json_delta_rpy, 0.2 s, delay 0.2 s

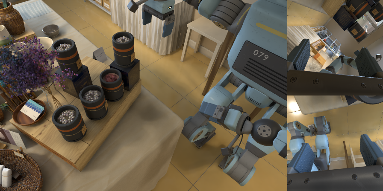R 384 -381 1148, 1 -1 -100, 0 -100 1, 94. L 422 -62 980, 10 -92 -37, 56 -25 79, 94. Camera 841 47 1515, -43 -46 -78, -75 67 2

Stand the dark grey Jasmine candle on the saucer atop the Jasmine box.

{"right": {"position": {"x": -1.5, "y": 0.5, "z": -0.6}}}
